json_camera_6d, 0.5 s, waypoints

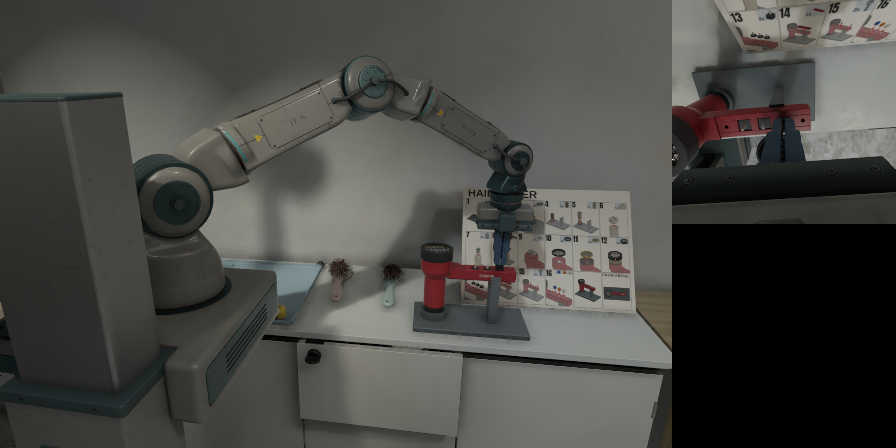R 362 76 1037, 2 95 31, 98 4 -17, 2. Base. Camera 557, -2 -95 -31
{"arm": {"position": [0.362, 0.076, 1.037], "rotation": [0.177, -0.309, 0.935, 0.984, 0.038, -0.174], "gripper": 0.002}, "base": [0.000, 0.000, 0.000]}

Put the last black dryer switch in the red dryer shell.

{"arm": {"position": [0.362, 0.080, 1.036], "rotation": [0.173, -0.310, 0.935, 0.985, 0.036, -0.170], "gripper": 0.000}, "base": [0.000, 0.000, 0.000]}
